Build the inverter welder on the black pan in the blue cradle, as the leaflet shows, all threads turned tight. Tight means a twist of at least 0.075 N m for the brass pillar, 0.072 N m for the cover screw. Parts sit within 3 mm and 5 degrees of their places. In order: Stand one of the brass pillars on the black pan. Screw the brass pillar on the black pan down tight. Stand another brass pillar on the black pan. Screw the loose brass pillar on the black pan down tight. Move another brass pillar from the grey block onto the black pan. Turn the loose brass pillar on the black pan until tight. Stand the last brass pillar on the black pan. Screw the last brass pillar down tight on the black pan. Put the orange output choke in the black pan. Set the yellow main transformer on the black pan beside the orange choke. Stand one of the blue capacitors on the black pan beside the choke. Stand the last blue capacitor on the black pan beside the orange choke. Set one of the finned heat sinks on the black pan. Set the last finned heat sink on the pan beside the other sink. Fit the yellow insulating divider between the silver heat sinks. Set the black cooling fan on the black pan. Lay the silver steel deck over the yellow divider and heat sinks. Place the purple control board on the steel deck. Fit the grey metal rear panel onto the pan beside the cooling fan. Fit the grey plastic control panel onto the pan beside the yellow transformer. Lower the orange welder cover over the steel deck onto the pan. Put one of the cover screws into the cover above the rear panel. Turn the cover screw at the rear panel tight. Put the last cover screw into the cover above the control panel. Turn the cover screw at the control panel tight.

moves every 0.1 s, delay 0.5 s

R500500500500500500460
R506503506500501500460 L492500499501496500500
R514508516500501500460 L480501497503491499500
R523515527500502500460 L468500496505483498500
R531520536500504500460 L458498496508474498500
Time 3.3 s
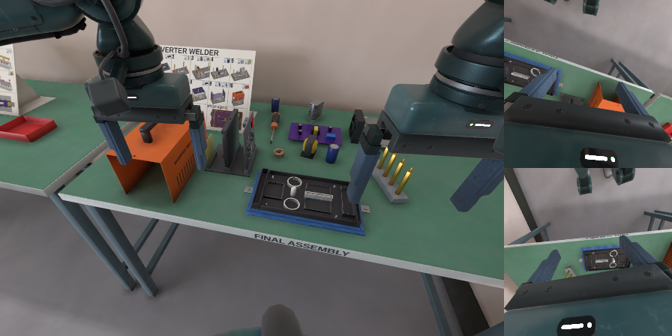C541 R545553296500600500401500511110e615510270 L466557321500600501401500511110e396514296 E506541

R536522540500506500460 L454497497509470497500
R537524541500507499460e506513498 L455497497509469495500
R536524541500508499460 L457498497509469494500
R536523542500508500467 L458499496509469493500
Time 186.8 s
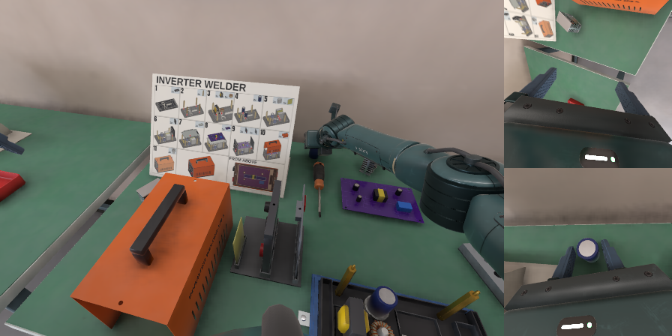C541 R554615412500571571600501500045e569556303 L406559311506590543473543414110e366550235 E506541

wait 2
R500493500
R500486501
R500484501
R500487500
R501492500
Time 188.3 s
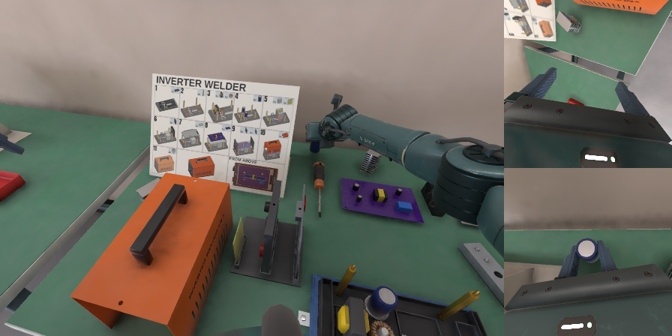C541 R554609413500571571600501500033e572552303 L406559311506590543473543414110e366550235 E506541

R504479443487476492500
R503479442488475493500
R503482441488474495500
R503484439488473496500
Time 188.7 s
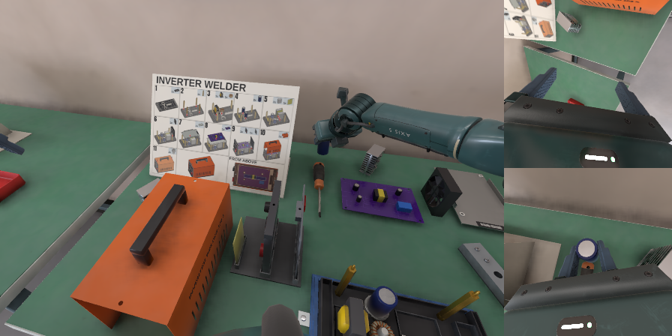C541 R555599394494580560597490522033e595539295 L406560311506590543473543414110e366550235 E506541

R501486439489472497500
R500489438490471499500e521494475
R500491437490470500500
R499494437491470502500
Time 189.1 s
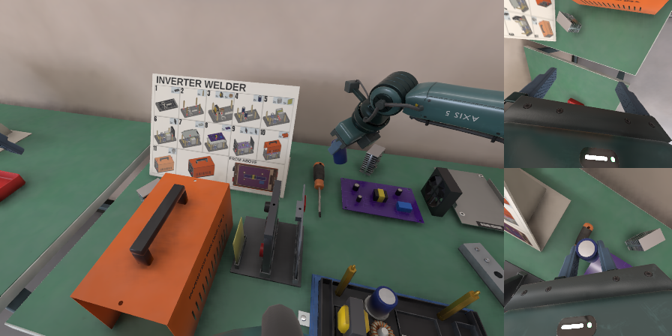C541 R557590370486590541581487557033e609531284 L406559311506590543473543414110e366550235 E506541

R498497437491470504500
R498500436492471505500
R497503436493470507500
R496506437493470509500e513508475
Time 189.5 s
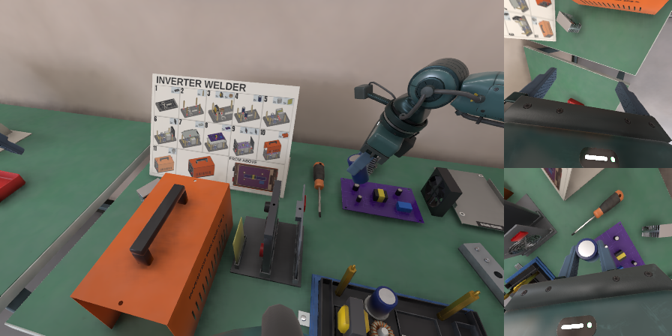C541 R558585347477595522555494583033e617529276 L406559311506590543473543414110e366550235 E506541

R495509438493471511500
R495512439494471512500
R494517440495471514500
R494522443496472516500
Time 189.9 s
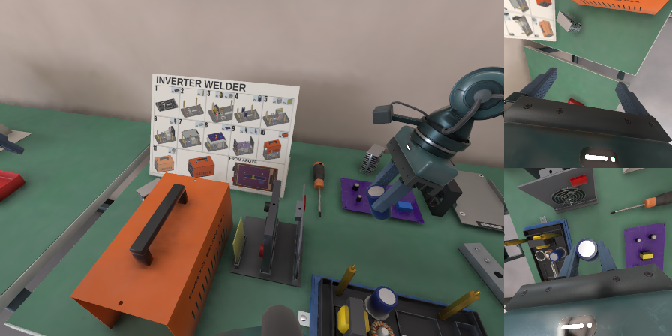C541 R557583316467594496509507599033e626533261 L406559311506590543473543414110e366550235 E506541

R494529449496474518500
R495533459496477518500
R497531475498483513500e499511501
R498525490500490507500e498505507
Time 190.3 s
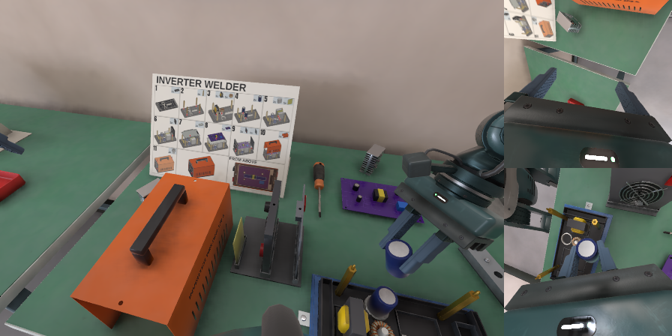C541 R554588289459587472465513593033e631538251 L406559311506590543473543414110e366550235 E506541

R499514497500496503500
hold
R501500500500500500500
hold
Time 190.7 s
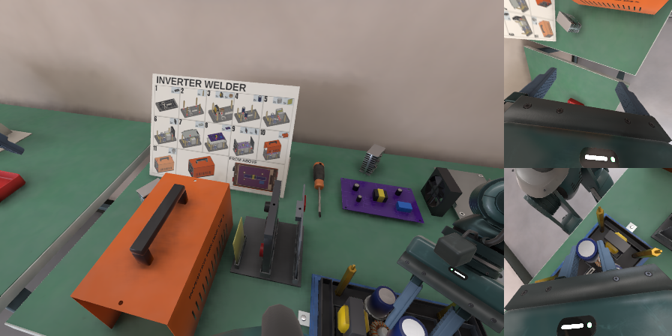C541 R552601269452573452432503573033e632544247 L406559311506590543473543414110e366550235 E506541

R500500500
R499504500
R498508499499501500500
R498509500
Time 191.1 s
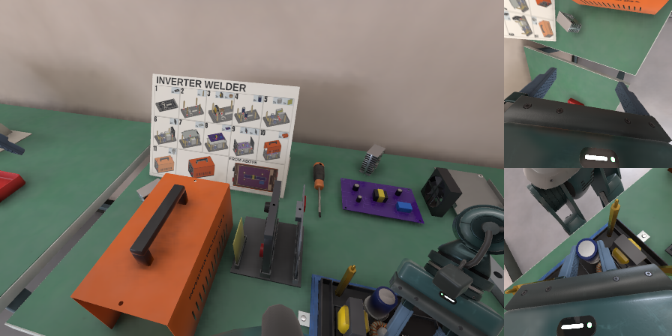C541 R551606268452571449428500569033e632545248 L406560311506590543473543414110e366550235 E506541

R499509500
R500509500
R500509500
R500505500
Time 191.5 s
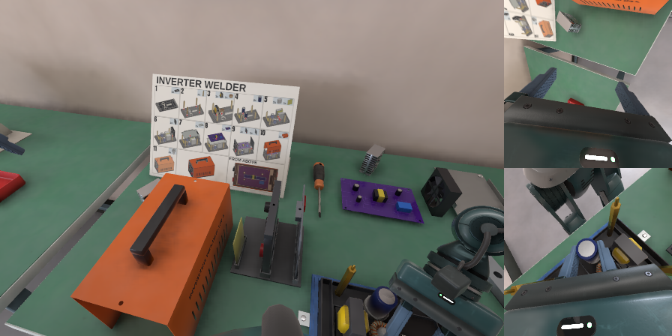C541 R551607268452571449428500569033e632545248 L406560311506590543473543414110e366550235 E506541

hold
hold
R500502500500500500510
hold
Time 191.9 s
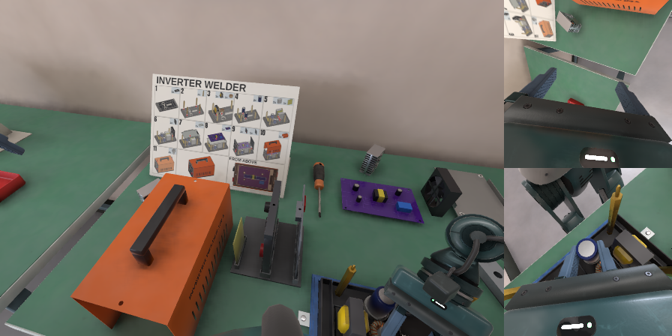C541 R551612267451571449428501569034e631547249 L406560311506590543473543414110e366550235 E506541

R500501500
hold
R502496502
R505491506
R509486510
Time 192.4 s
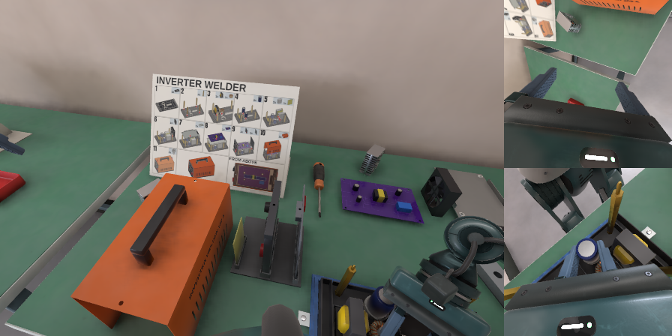C541 R551612267451571449428501569041e631548250 L406560311506590543473543414110e366550235 E506541

R512482512
R512482512
R510485510
R507490507
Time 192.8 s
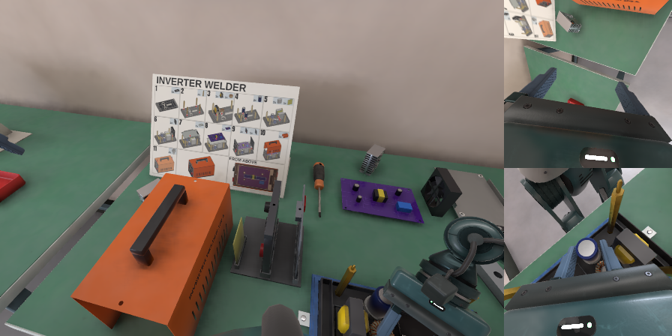C541 R551611268451571449428500569043e631547249 L406560311506590543473543414110e366550235 E506541

hold
R500499501
hold
hold
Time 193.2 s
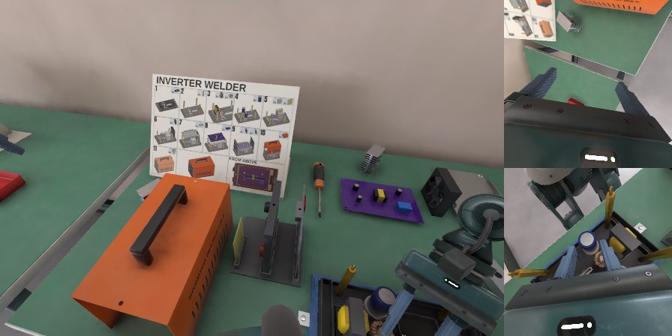C541 R556604273451571449428500570043e632545248 L406560311506590543473543414110e366550235 E506541

R507492502502502496500 L507508510498502501464
R515482504506505492500 L514517521496504502500
R524472508510509488500 L520525531493507504500
R531467510512513484500 L524530536491509505500
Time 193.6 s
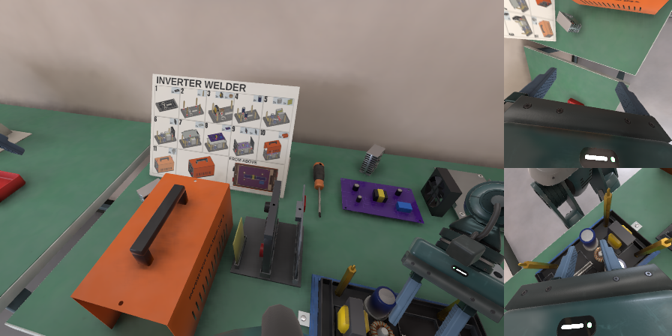C541 R557602274451571449428500569043e632544248 L406560311506590543473543414110e366550235 E506541

R536465512515515482500 L527533540489512505500
R539465512517516482500 L527533541487513505500
R540467512518518483500 L527533540487514505500e523478565
R541469512519519484500 L528532540488514504500e529482562
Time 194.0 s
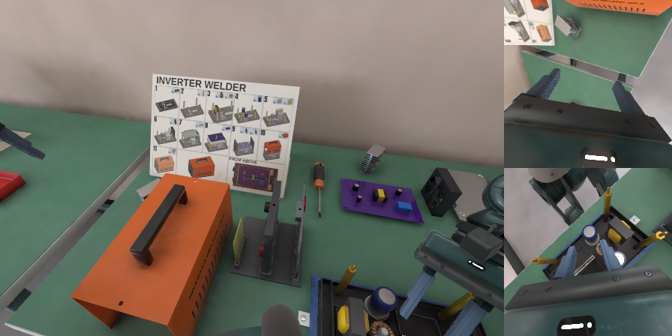C541 R563595276456580459434502575043e633541240 L411566320505593537466537413089e365544244 E506541

R542471512520519486500 L527531540489513503500
R542472511521519488500 L526530539490511503500
R542473510521518489500e494512468 L520524531493508502500
R541474508520516491500e493513473 L514516522496504500500
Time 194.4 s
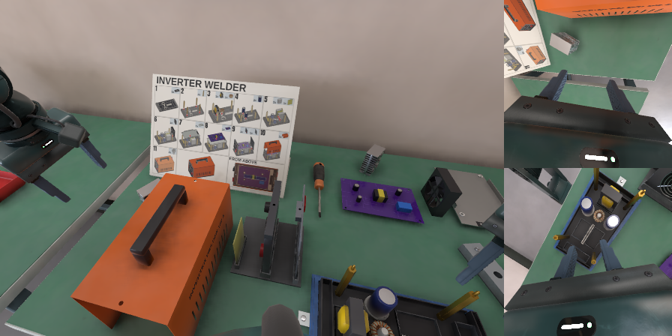C541 R580580281473596490455497589043e634539224 L423581337503598518448517416074e372533271 E506541

R531478504515512494500 L507507511499502500500
R521484502510507497500 L503502504
R511492501505503498500
R503498501501501499500
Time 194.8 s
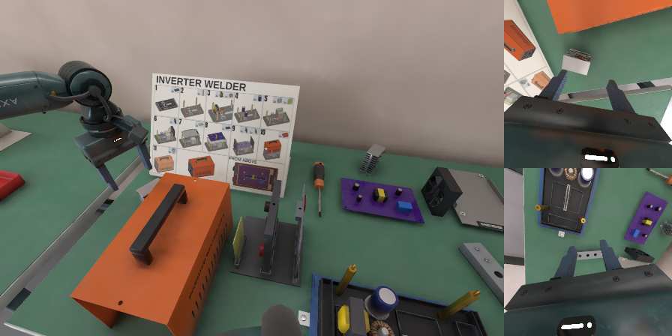C541 R599567286495596526479474594043e632542210 L434593353500600502434502425074e387530293 E506541

hold
hold
L500507501
L500515501500500499500
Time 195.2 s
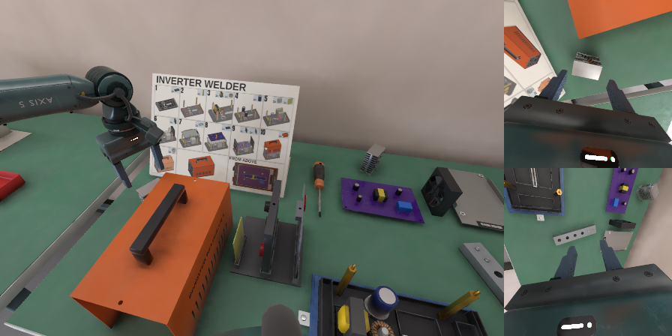C541 R609560288505591542488459591043e630546203 L436595356500600501433501426074e390531297 E506541

L500519501
L500519501
L501516501
L501512501
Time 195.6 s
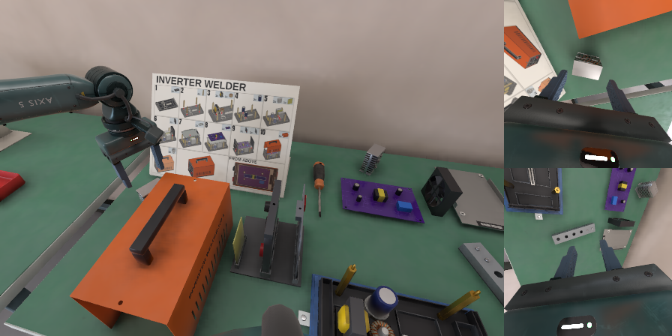C541 R609560288505591541488459591043e630545204 L436596356500600502433501426074e390531297 E506541

L500507500
hold
hold
L500499500500500500460
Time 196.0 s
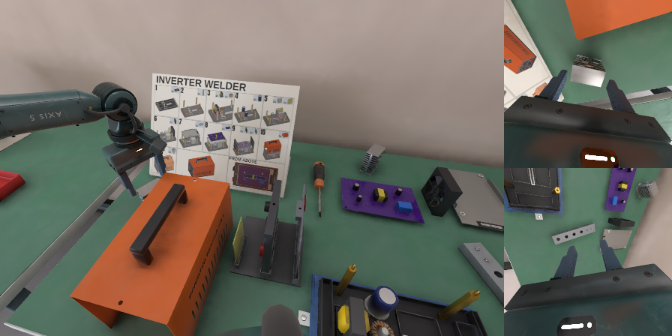C541 R609560288505591541488460591043e630545204 L436604356501600501433501426074e390534298 E506541

L500499500500500500460
L500500500500500500460
L500500500500500500460
L500500500500500500490
L500500500500500500490
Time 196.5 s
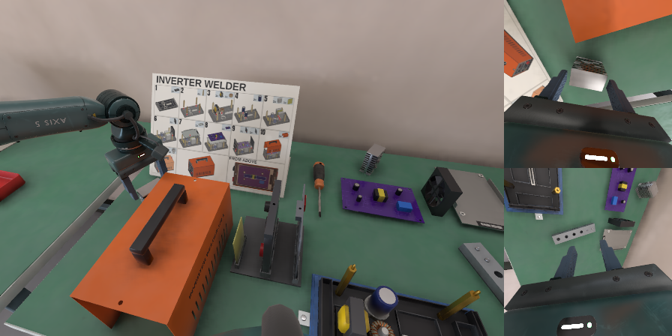C541 R609560288505591541488460591043e630545204 L436606356501600501433501426074e391535298 E506541

L500500500500500500490
hold
hold
hold
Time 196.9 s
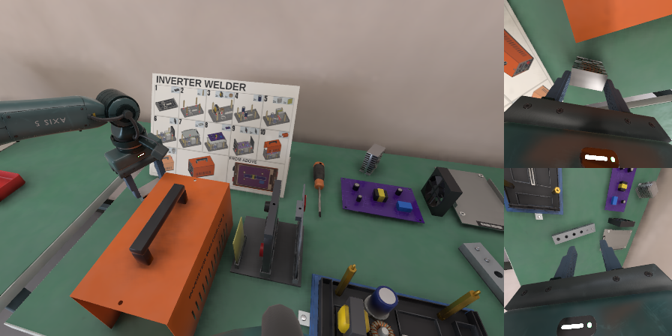C541 R609560288505591541488460591043e630545204 L436606356501600501433501426062e391535298 E506541

hold
L500494500
L500487500
L500484500
L500486500
L500491500
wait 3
L500488502
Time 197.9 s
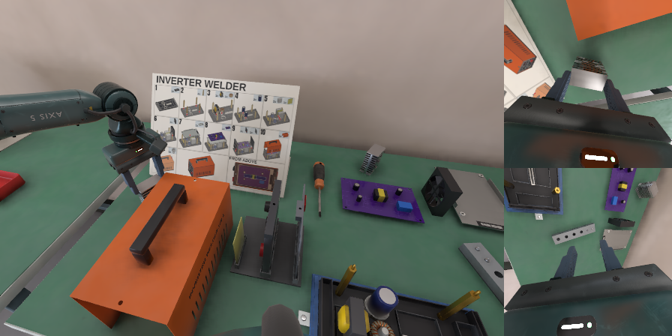C541 R609560288505591541488460591043e630545204 L436601356501600501433502426062e390533297 E506541

L500476504500501500500
L501462506500503500500e503484500
L502454506500504500500e505480501
L506450505500504500500e507481502
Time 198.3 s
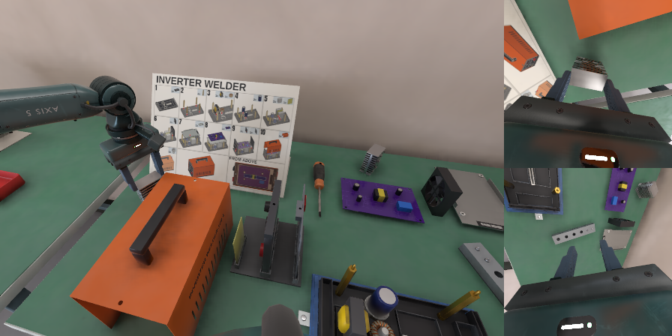C541 R609560288505591541488460591043e630545204 L436600356501600501433501426062e390533297 E506541

L510450502500506500500e509481503
L517455499500509500500
L523462495500511500500
L523476494500510500500
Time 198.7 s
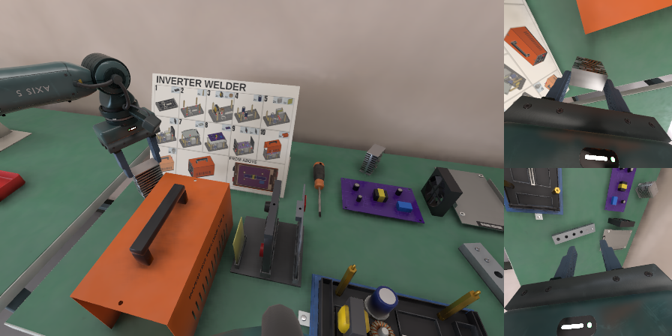C541 R609560288505591541488460591043e630545203 L437585358501600501430501428062e391527297 E506541

L519488494500508500500
L510496496
hold
L500499500
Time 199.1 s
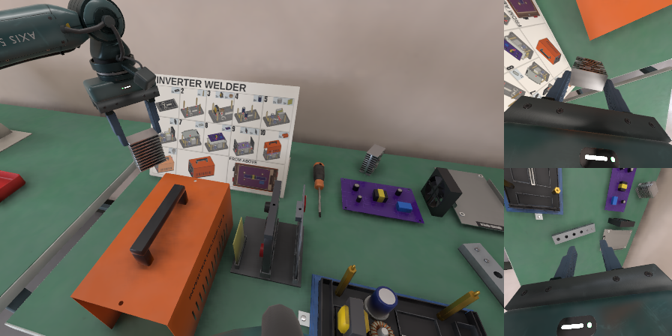C541 R609560288505591541488460591043e630545203 L444566358501600501422501438062e396520299 E506541

hold
hold
B498497497
B495493492
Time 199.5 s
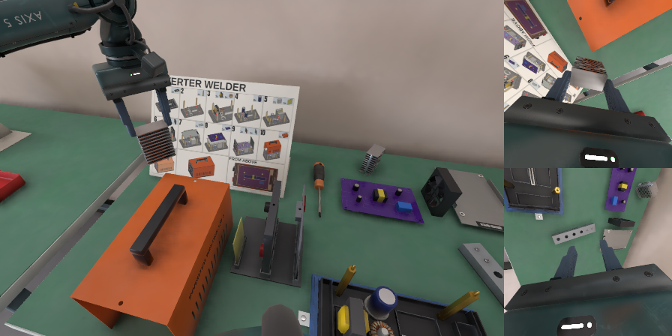C541 R609560288505591541488460591043e630545203 L449562356501600501418501443062e398518300 E506541

B491488487
B487484482
B484480477
B481476473
B478473469
B476470465
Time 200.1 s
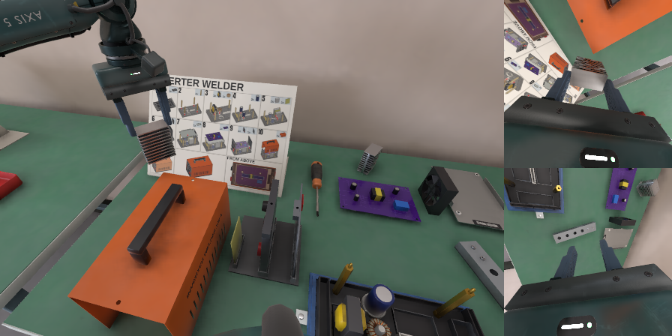C541 R609560288505591541488460591043e631545203 L449563356501600501418501443062e399518300 E506541

B474468463
B473466461
B472465459
B471464459
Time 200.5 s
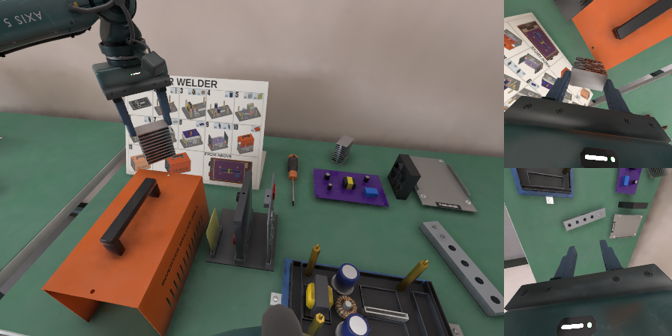C541 R609560288505591541488460591043e632545200 L449563356501600501418501443062e401518300 E506541

B471464459
L500499499 B472465459
B473467461
B474468463
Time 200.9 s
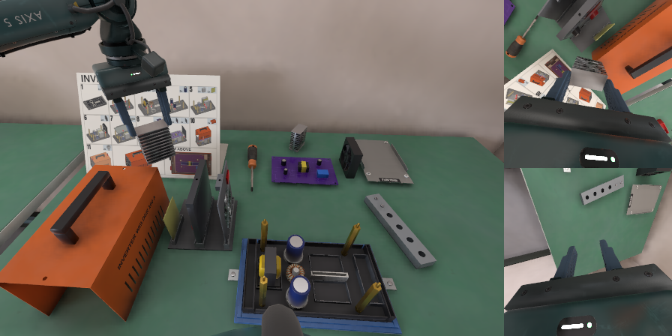C541 R609560288505591541488460591043e632545200 L449562356501600501418501443062e401518300 E506541

B476471466
B479474469
B482477473
B485480478
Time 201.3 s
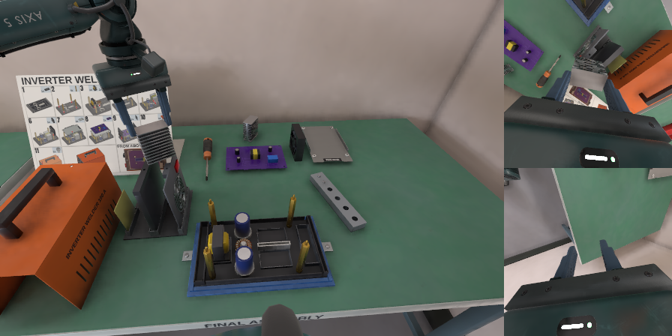C541 R609560288505591541488460591043e631545200 L449562356501600501418501443062e401518300 E506541

B488485483
B492489488
B495494493
hold
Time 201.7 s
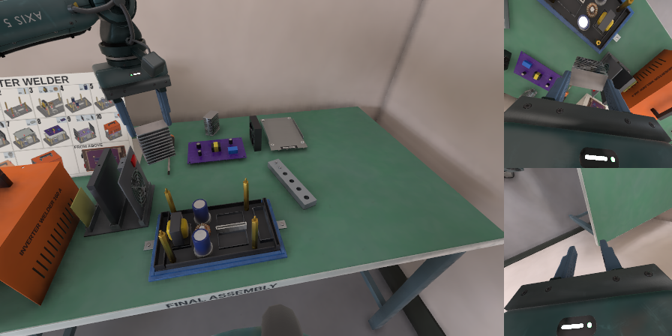C541 R609560288505591541488460591043e631545201 L449562356501600501418501443062e400518300 E506541

hold
hold
hold
hold
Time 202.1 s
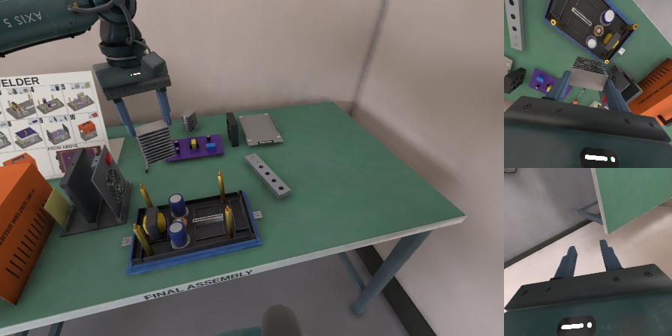C541 R609560288505591541488459591043e630545203 L449562356501600501418501443062e398518300 E506541

L511500495500504500500
L524503491500510500500
L535511487500515500500
L540519485500517500500
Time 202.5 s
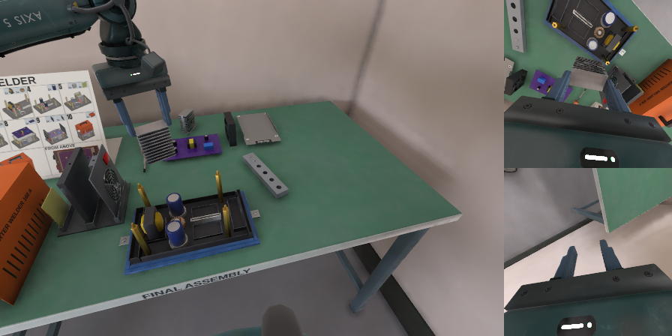C541 R609560288505591541488460591043e630545203 L449563356501600501418501443062e398518300 E506541

L537525487500517500500
L529529491500516500500
L516535495500511500500e507511507
L506539498
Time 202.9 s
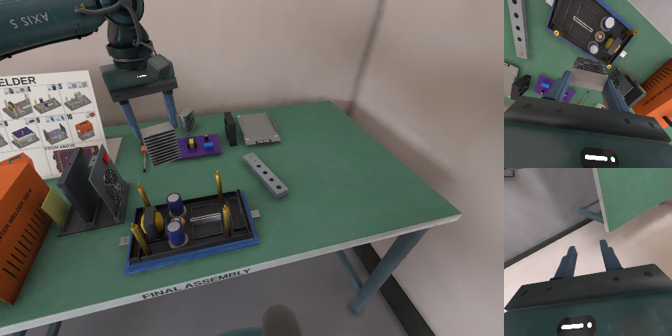C541 R609560288505591541488460591043e630545203 L455564353501600501413501452062e401519302 E506541

L502541499
L501541500
L500533500
L500523500
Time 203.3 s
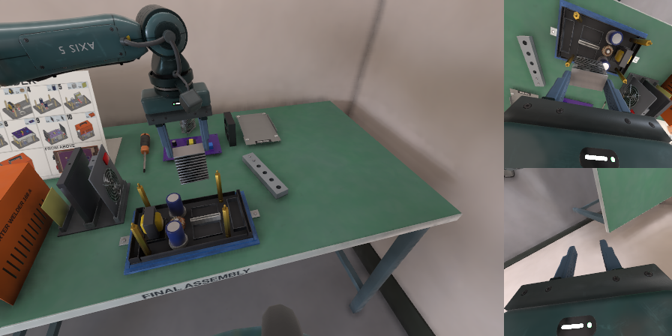C541 R609560288505591541488460591043e630545203 L470576348501600501403501475062e406523307 E506541

L500511500
L500503500
hold
hold
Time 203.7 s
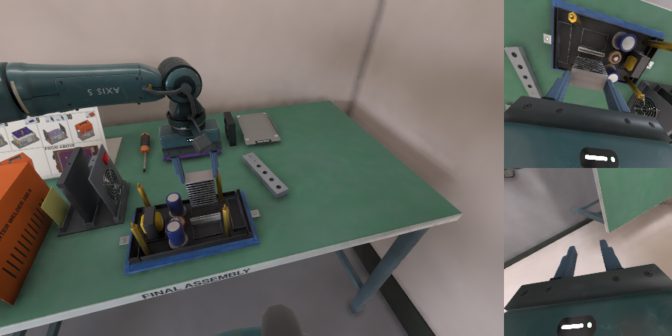C541 R609560288505591541488460591043e630545203 L471594348501600501403501476062e407530309 E506541

L498503500
L497508500501501500500
L498510499
L499510499
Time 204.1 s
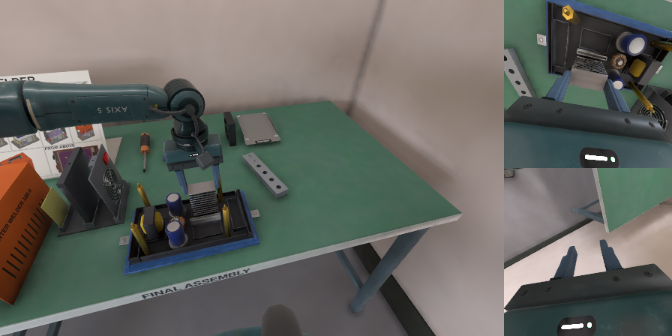C541 R609560288505591541488460591043e630545203 L471598348501600501403501476062e407532309 E506541

L500506500
hold
hold
L500501500500500500510
L500501500500500500508
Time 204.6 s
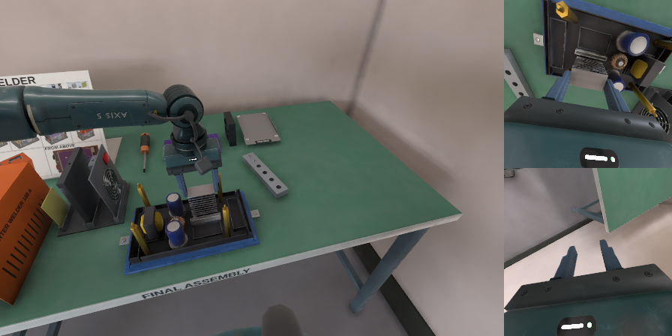C541 R609560288505591541488460591043e630545203 L470602348501600502403501477062e406534309 E506541

hold
hold
L500496500
L500488500
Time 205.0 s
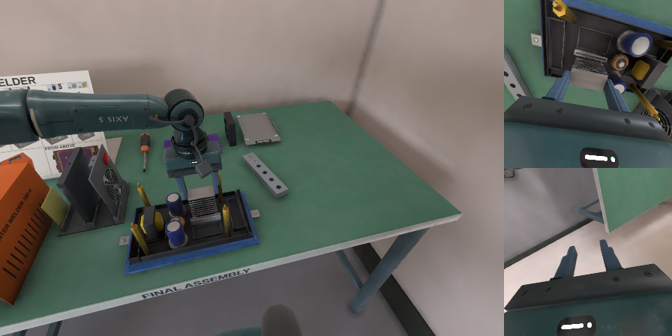C541 R609560288505591541488460591043e630545204 L470603348501600502403501477065e406534309 E506541

L500479500
L500473500e500484498
L500473499
L500477499
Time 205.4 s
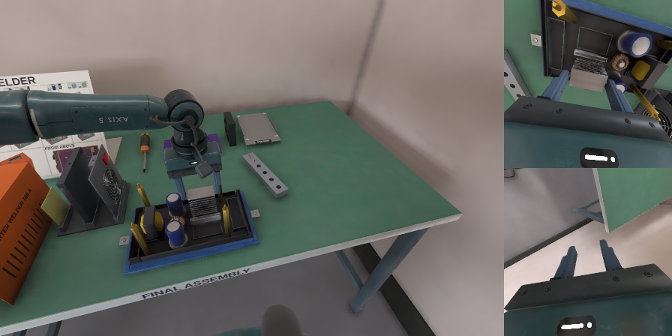C541 R609560288505591541488460591043e630545203 L470602348501600502403501477070e406534309 E506541

L500485500
hold
hold
hold
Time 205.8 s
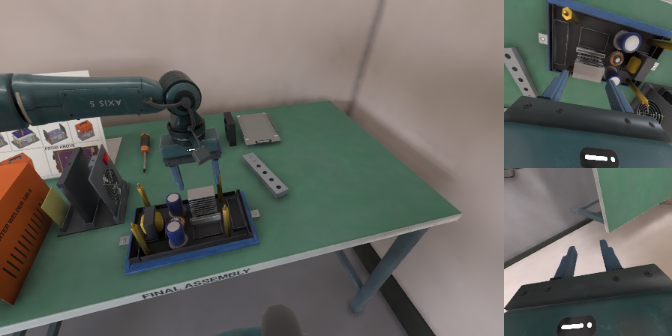C541 R609560288505591541488460591043e630545203 L470592348501600502403501477070e406528308 E506541

hold
L490497503500491500476
L480494506501482500500
L472492509502473499500
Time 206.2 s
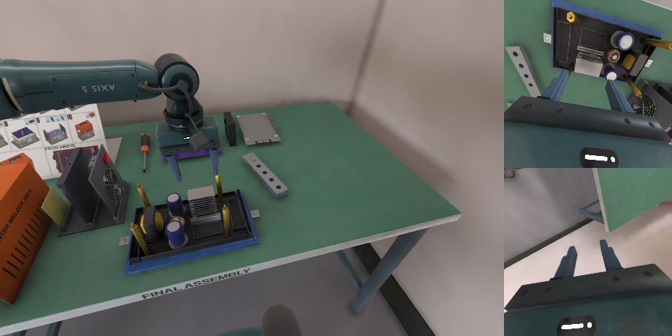C541 R609560288505591541488460591043e630545203 L470588348501600502403501477070e406527308 E506541

L469491512503469499500
L474493511503473499500
L482496508502481499500
L491498505500490500500
L497499502
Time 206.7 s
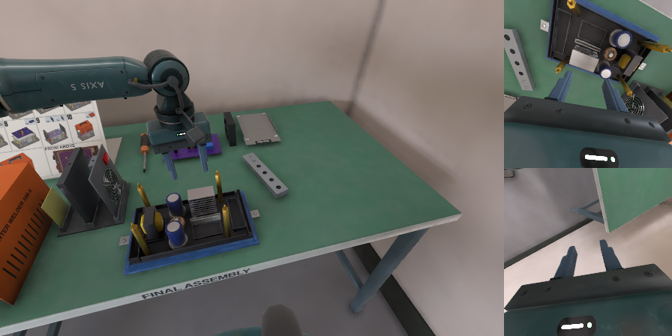C541 R609560288505591541488460591043e630545203 L463586350501600503411502454048e401526305 E506541

hold
hold
B501501499
B507502491
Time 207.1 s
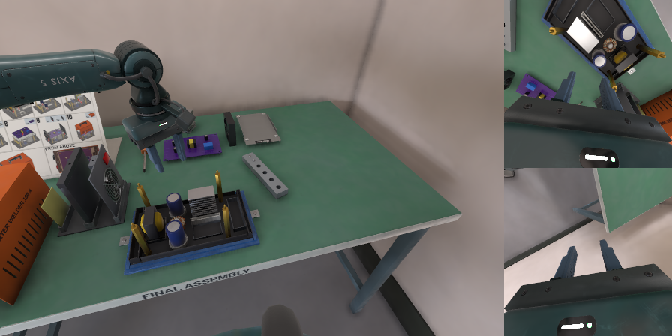C541 R609560288505591541488460591043e630545203 L454584354501600506429505429046e397526302 E506541

B518504476
B531506459
B542507445
L500501501500500500500 B548508437
B550508435
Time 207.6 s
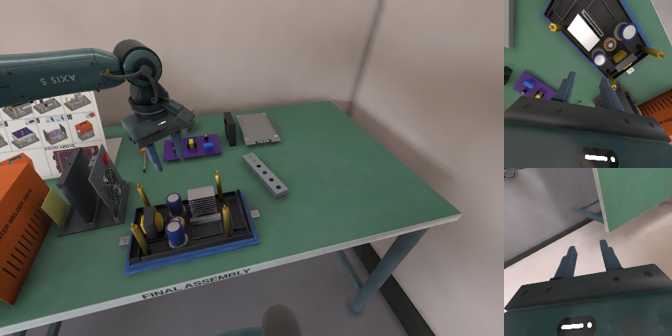C541 R609560288505591541488460591043e630545204 L454584354501600506429505429046e397526303 E506541

B548508438
B542508445
B532506458
B519504473
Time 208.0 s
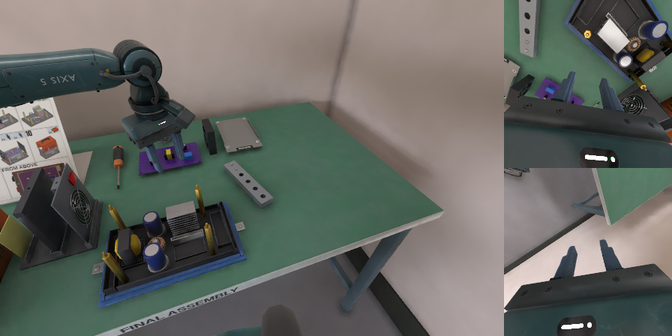C541 R609560288505591541488460591043e630545203 L454584354501600506429505429046e399526307 E506541

B507501490
hold
hold
hold
